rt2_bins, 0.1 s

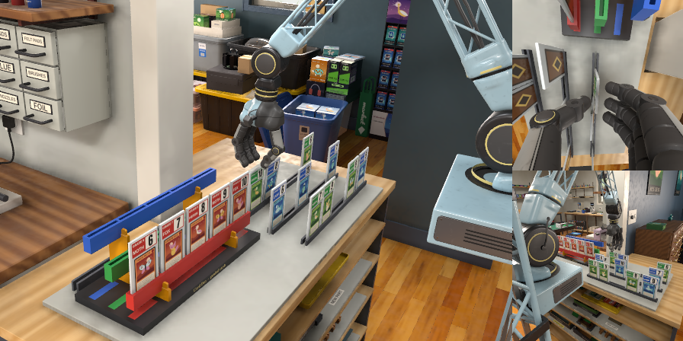R 674 -1 178, 7 0 -100, 100 -7 7, 22, tips 0 -24 176, 30 21 178, 0 22 178, -30 21 178. Base. Camera 92 1245 743, 39 -83 -40, -89 -45 5

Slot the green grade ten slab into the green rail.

0 129 128 123 128 128 127 218 128 128 128 128 128 128 128 128 128 128 128 128 128 128 128
